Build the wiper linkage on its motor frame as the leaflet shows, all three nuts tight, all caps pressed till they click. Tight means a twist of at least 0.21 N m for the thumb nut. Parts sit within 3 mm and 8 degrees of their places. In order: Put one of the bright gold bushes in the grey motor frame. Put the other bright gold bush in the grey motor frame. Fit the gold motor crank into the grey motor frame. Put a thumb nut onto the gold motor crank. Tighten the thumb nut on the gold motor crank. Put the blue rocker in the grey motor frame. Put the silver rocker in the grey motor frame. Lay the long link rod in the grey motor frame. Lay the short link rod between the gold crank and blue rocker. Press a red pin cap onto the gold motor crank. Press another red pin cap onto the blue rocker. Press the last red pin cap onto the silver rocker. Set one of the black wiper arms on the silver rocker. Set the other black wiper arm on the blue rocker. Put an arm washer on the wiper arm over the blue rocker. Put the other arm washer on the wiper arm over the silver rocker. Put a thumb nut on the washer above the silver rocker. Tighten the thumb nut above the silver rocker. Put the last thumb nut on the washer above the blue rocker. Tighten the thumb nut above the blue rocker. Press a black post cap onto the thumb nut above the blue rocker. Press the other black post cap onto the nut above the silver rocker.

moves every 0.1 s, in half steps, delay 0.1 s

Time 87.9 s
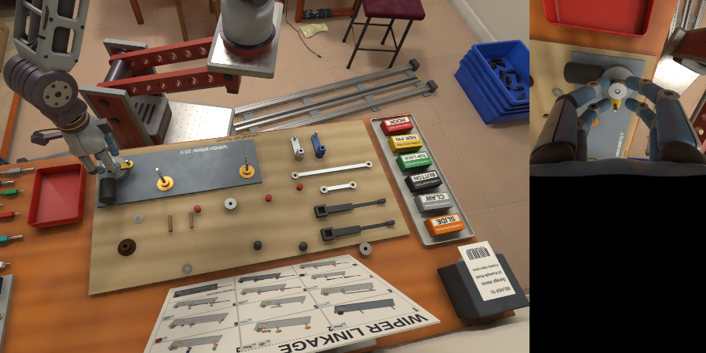C563 R413657340500600500457500590021t518482647i518519647m482518646r482481646e453531399

R500500500500384500500
R500500500500384500500
R500500500500384500500
R500500500500384500500
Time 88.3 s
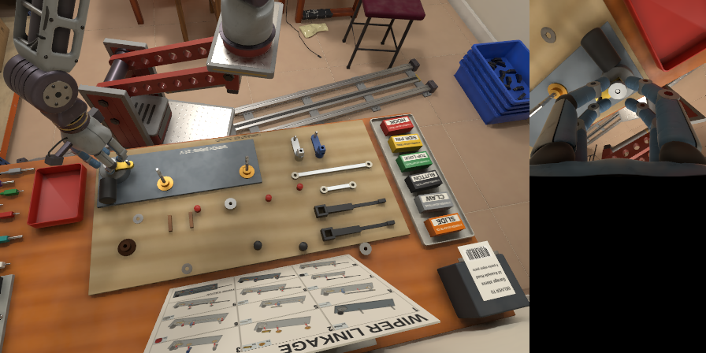C563 R413657340500600500404500529021t518482647i518519647m482518646r482481646e453531399

R500500500500384500500
R500500500500384500500
R500500500500384500500
R500500500500384500500
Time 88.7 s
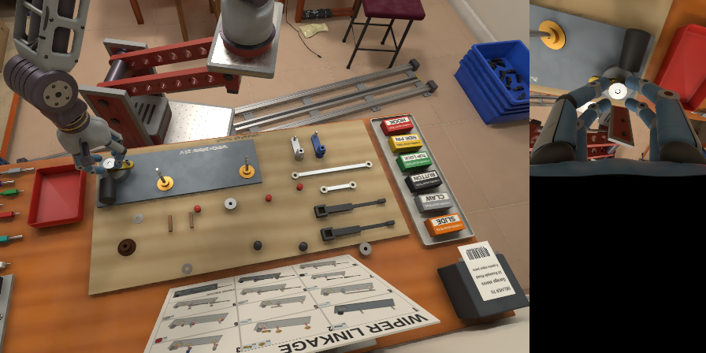C563 R413657340500600500414500449021t518482647i518519647m482518646r482481646e453531399

R500500500500386500500
R500500500500386500500
R500500500500384500500
R500500500500384500500
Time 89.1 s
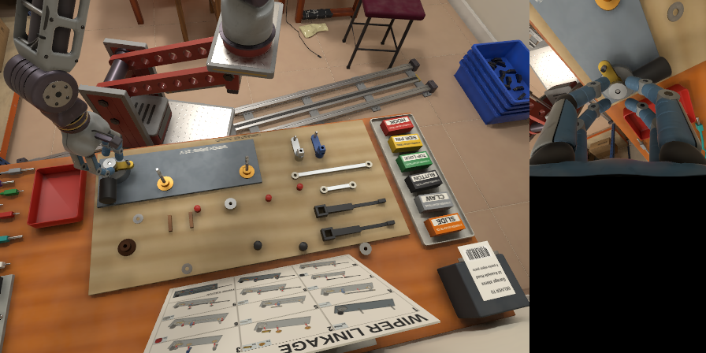C563 R413657340500600500479500402021t518482647i518519647m482518646r482481646e453531399

R500500500500384500500
R500500500500384500500
R500500500500384500500
R500500500500384500500
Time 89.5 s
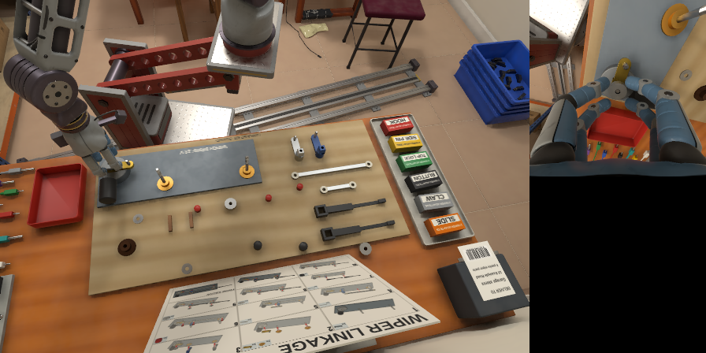C563 R413657340500600500558500419021t518482647i518519647m482518646r482481646e453531399

R500500500500384500500
R500500500500384500500
R500500500500384500500
R500500500500384500500
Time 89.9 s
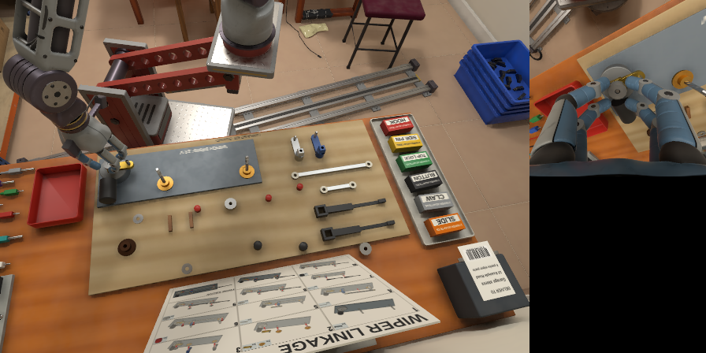C563 R413657340500600500599500488021t518482647i518519647m482518646r482481646e453531399

R500502500500392500500
R500506500500430500500
R500510500
R500512500
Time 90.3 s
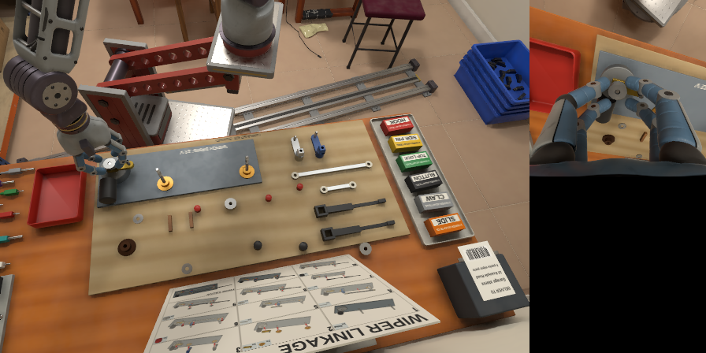C563 R413658340501600500588499548021t518482647i518519647m482518646r482481646e453532398

R500512500
R500508500498500501500
hold
hold
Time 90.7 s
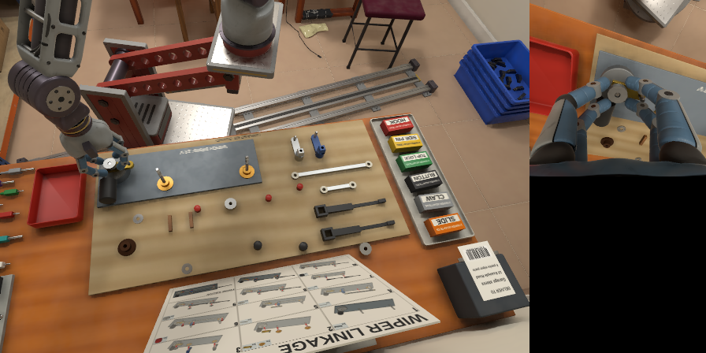C563 R413660340500600499588500548021t518482647i518519647m482518646r482481646e452533398

Rt500502500i500498500m500499500r500501500
Rt500505500i500495500m500495500r500505500
Rt500505500i500495500
Rt500505500i500495500m500495500r500505500
Rt500505500i500495500m500495500r500505500
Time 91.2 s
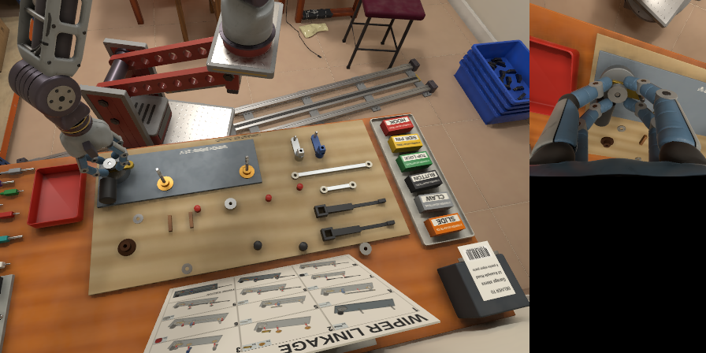C563 R413660340500600499588500548013t518486647i518515647m482515647r482485647e453533398

Rt500505500i500495500m500495500r500505500
Rt500505500i500495500m500495500r500505500
Rt500505500i500494500m500495500r500505500
Rt500505500i500494500m500495500r500506500
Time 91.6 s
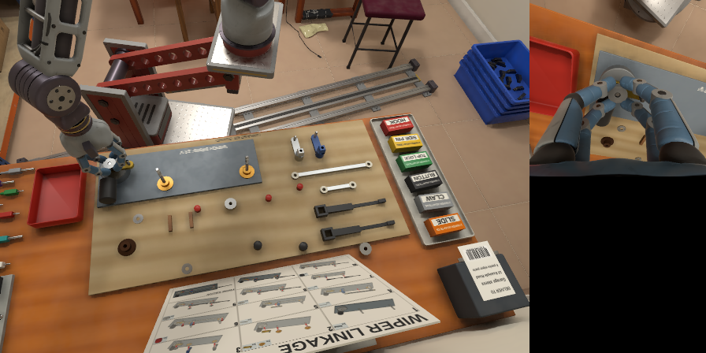C563 R413660340500600499588500548004t518491647i518511647m482510647r482489647e453533398

Ri500494499m500494499r500506499
Rt500506497i500492496m500492497r500508497
Rt500511495i500485493m500486494r500514494
R500502500500508500500t500514493i500481491m500482491r500518491
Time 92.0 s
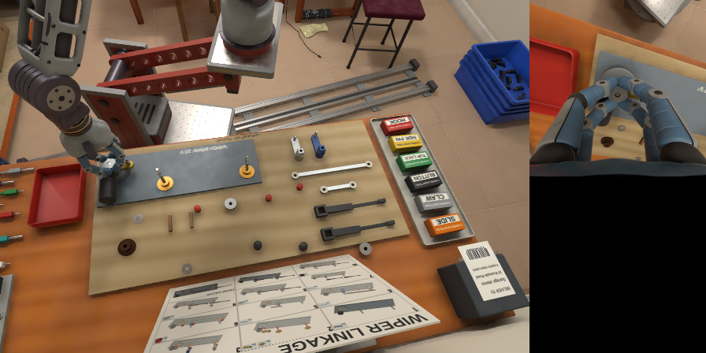C563 R413660340500600499588500548000t519493647i518508647m482508647r482492647e453533398

R500500500500550500500
R500500500500594500500t499509496i500487495m500488495r500511495
R500500500502618499500
R500500500502624499500t499510496i500486494m500488495r500511495
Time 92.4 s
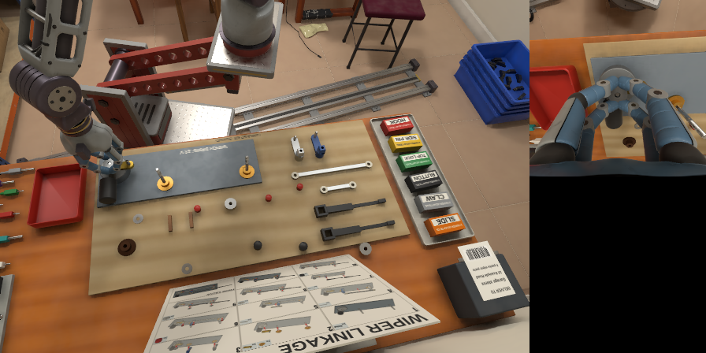C563 R413660340500600499600500506000t520495647i518507647m482505646r482495646e453533398

R500500500500626500500t499511495i500484492m500486493r500513494
R501500502500624500500t499512494i500483491m500485492r500514493
R501500502500624500500i500484492m500487493r500513493
R501500502500624500500i500484492m500486493r500514493
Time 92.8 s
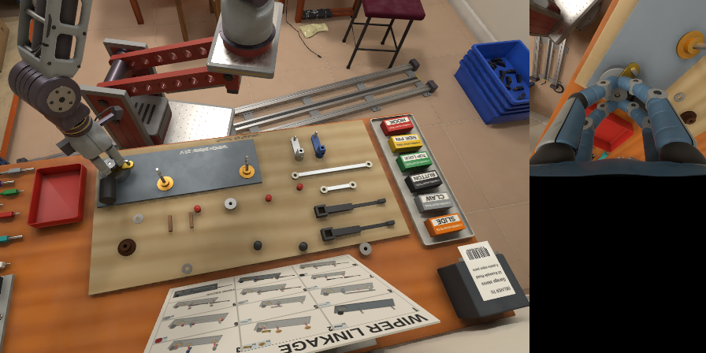C563 R413660340500600500568500426000t519495647i518506647m482505646r482495646e453533397

R501500502500626500500i500483492
R501500502500626500500
R501500502500624500500
R500500500500624500500
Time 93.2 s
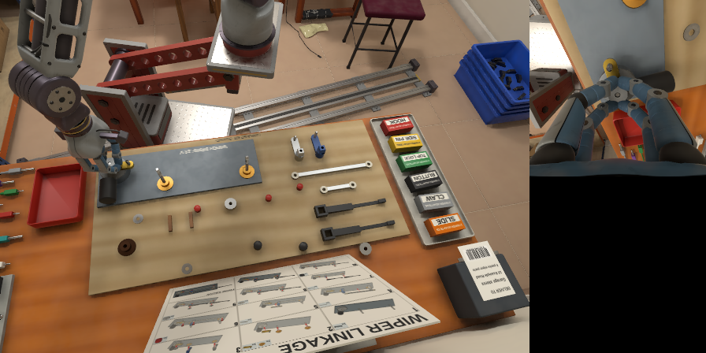C563 R413660340500600500485500401000t519495647i518507647m482505646r482495646e453533397

R500500500500624500500
R502500499500624500500
R503500500500624500500
R502500499500626500500
